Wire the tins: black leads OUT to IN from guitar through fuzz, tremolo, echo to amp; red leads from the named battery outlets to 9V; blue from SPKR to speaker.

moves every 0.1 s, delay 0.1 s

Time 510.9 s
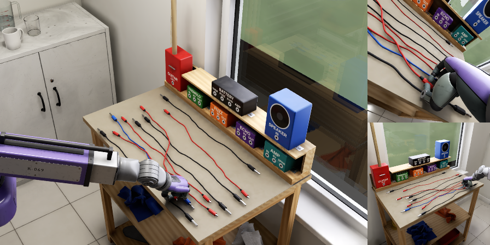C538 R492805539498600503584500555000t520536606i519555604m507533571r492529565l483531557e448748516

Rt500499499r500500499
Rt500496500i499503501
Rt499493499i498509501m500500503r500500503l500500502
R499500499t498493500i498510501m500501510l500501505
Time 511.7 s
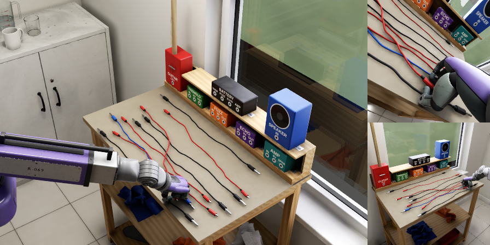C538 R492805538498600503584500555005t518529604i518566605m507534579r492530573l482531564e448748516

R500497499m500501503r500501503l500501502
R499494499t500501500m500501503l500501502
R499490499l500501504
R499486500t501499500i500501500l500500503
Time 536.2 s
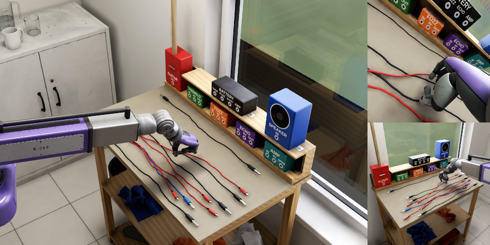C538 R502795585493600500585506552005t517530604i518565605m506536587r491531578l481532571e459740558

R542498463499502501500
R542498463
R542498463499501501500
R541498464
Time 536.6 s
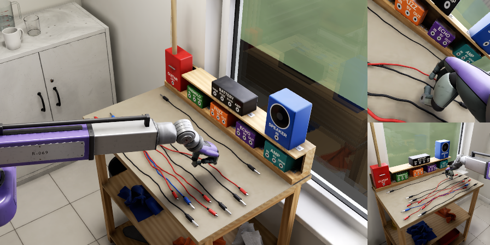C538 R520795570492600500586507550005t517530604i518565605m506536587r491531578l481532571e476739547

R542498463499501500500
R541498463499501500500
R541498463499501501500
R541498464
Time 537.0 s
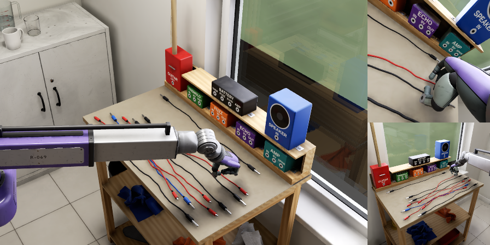C538 R537794555490600498587509549005t517530604i518565605m506536587r491531578l481532571e493739536

R537499468499501500500
R530499474
R522502481500501500500
R510508493500501500500
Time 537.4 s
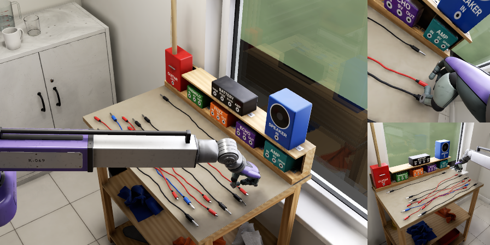C538 R552795543489599498587510548005t517530604i518565605m506536587r491531578l481532571e508739525

R502512500
R498509503
hold
hold
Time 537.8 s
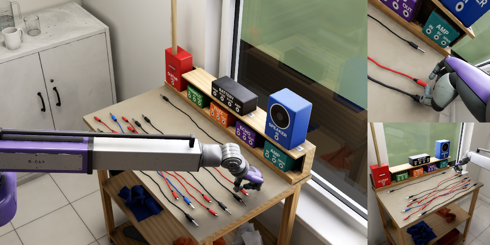C538 R553799543489599498588511547005t517530604i518565605m506536587r491531578l481532571e511742524

hold
R499500501
R499502503500501500500
R498506504
R497509505
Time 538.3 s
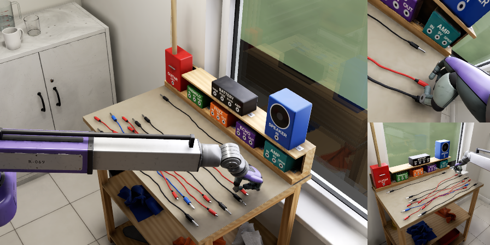C538 R553799544489599498588511547005t517530604i518565605m506536587r491531578l481532571e511743525

R497511504
R498512502
R499510500
R499508500t500502500i500498499
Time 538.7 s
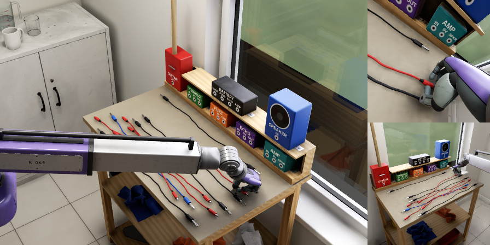C538 R552804545489599498588511546005t517530604i518565605m506536587r491531578l481532571e510747527

R501506501t500501500
R504503502t500504499i501496498m500499497r500499497l501500498
Rt500505498i501497499m500498496r500499496l502499496
Ri500497499m500498496r500499496
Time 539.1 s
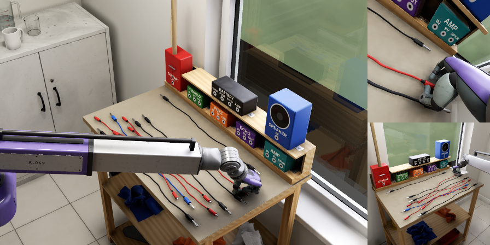C538 R553806546489599498588511546001t518532603i519562603m506536585r492531577l482532569e511748527

Ri500499501m500498496r500499496l502499496
R499500499t500502500i500499500m500498496r500499496l502500496
Rm500499496r500499496l501500496
Rt500503500i500498500m501499496r500499496l501500497
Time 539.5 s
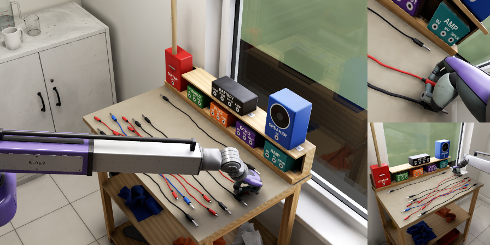C538 R553806546489599498588511546000t518535602i519560602m506533580r492530573l483531564e512749527

Ri500497500m501499496r500499496l501500497
Rt500503500m500499496r500499496
Rt500503499m500500497r500500496l500500498
Rm500500497
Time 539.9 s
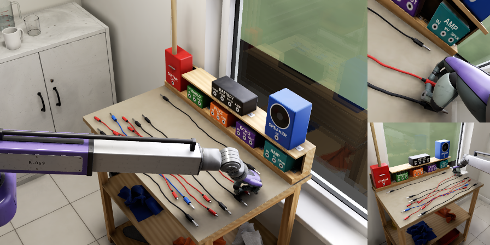C538 R553806546489599498588511546000t518536603i519559603m507532576r492528569l483531560e512749527

hold
Rm500500498r500500497
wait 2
R500498499t501509495i502492496m500500502r500501500l501500502
R500496499t502517490i504485490
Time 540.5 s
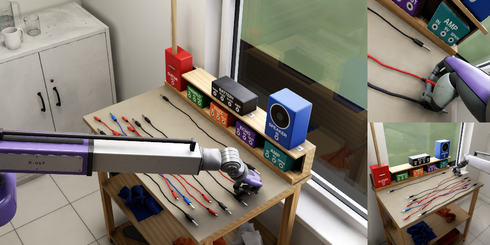C538 R553806546489599498588511546000t518537603i519559603m507533573r492529566l483530559e512749527

R499493499t503523483i505479483m500501500r499501499l501501501
R498489500i504480484m500500498r499500497l501501499
R497481503t503525481i505480484m500500497r499500496
R494474505m500500497l501500499
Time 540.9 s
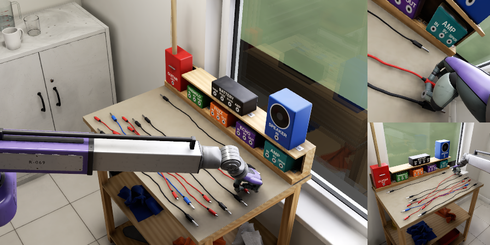C538 R553803546489599498588511546000t518538604i519557602m507533573r492529566l483531559e511747527

R488466501501500500500r500500497l500500499
R482460493
R477455486501500499500
R474452482
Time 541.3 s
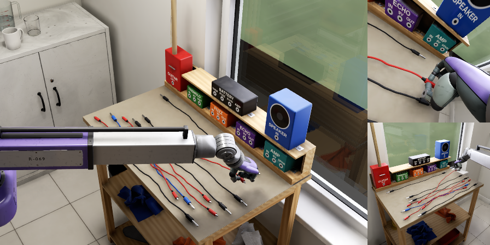C538 R548789546490599499588510546000t518539604i519557603m507533571r492529564l482531557e507736527

R473453478
R472458475500500500500
R473471469500500499500
R474487465
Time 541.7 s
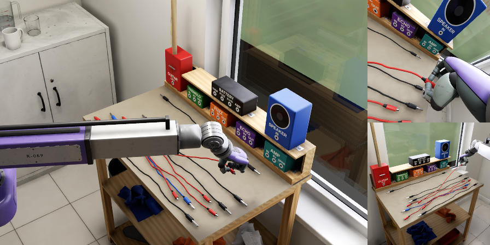C538 R537771537491600499588508546000t518539604i519557603m507533570r492529564l482531557e495720520

R475509463501500499500
R475526465
R475539468
R476544473500500500500
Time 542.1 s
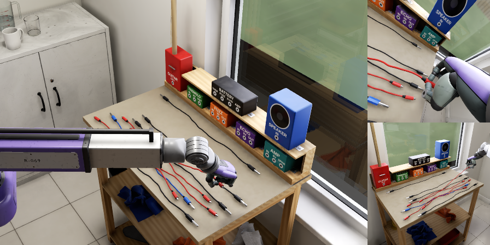C538 R527777522493600500588507546000t518539604i519557603m507533570r492529564l482531557e484722507

R477546476500500499500
R480543479
R486538486
R493531493500500500500t503524479l501500500
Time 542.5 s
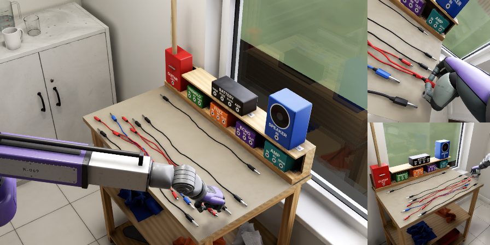C538 R519795513493600500588506547000t518539604i519557603m507533570r492529564l482531557e475738498

R497523499
R498516502
R498510502
R498507502
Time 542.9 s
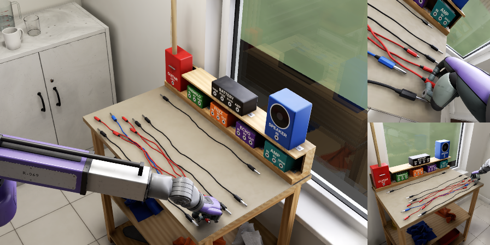C538 R518804513493600501588506547000t518539604i519557603m507533570r492529564l483531556e474747497

hold
hold
hold
hold
Rt501514490i502489493
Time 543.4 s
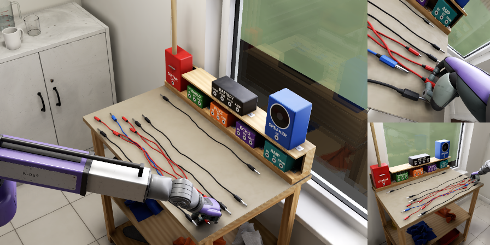C538 R517806513493600500588506547000t518539604i519557603m507533570r492529564l483531556e473748498

Rt500499500i500499500r500500499
Ri499501500r500500499
Ri499501500r499500500
Rt500500499i499500500r499500500
